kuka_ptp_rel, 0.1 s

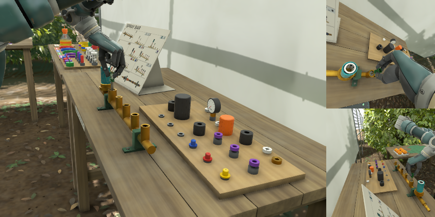R joints 114 4 -105 113 -98 97 -43, 422 89 143, 0 -1 -100, 86 -50 1, 9, tips 15 33 124, 24 57 126, 6 57 125, -10 42 57, -22 41 52. Torso joints 661. Base. Camera 94 -815 369, 48 81 -34, 87 -49 4

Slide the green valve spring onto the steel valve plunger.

PTP_REL {A1 -0.26, A2 -0.16, A3 -0.23, A4 0.03, A5 -0.25, A6 -0.10, A7 0.28}
GRIP(0.0)
